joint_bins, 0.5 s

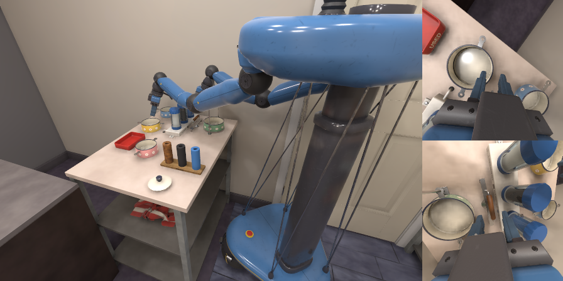R joints -43 56 61 8 -97 -96, 569 278 904, 14 33 -93, 60 72 34, 42. L joints 24 56 53 -13 -93 49, 692 544 865, 15 31 -94, 96 -26 6, 30. Torso joints 512. Base. Camera -513 593 1333, 81 -29 -51, -34 -94 -1

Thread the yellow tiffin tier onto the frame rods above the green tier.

126 127 105 127 152 126 113 128 128 128 128 128 128 81 128 128 128 128
